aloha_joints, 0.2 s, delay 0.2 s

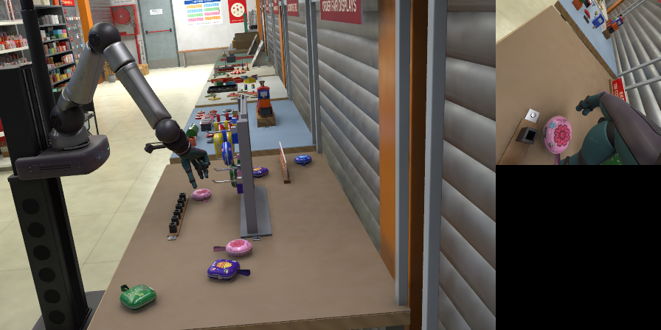R joints 28 42 1 105 -120 -46 24, 505 -96 70, 26 -7 -96, 25 97 -1, 84, tips 15 -3 125, 24 96 126, 6 97 125, -10 40 66, -22 39 59. Torso joints 674. Base. Camera 702 -1714 617, -1 95 -30, 100 -1 -9
[0.494, 0.732, 0.023, 1.838, -2.100, -0.796, 0.412, 0.88, 0.015, -0.003, 0.125, 0.024, 0.096, 0.126, 0.006, 0.097, 0.125, -0.010, 0.040, 0.066, -0.022, 0.039, 0.059, 0.674, 0.000, 0.000, 0.000]

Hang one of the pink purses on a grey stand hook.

[0.503, 0.785, 0.031, 1.826, -2.075, -0.774, 0.375, 0.88, 0.015, -0.003, 0.125, 0.024, 0.096, 0.125, 0.006, 0.097, 0.125, -0.010, 0.040, 0.065, -0.021, 0.039, 0.059, 0.674, 0.000, 0.000, 0.000]
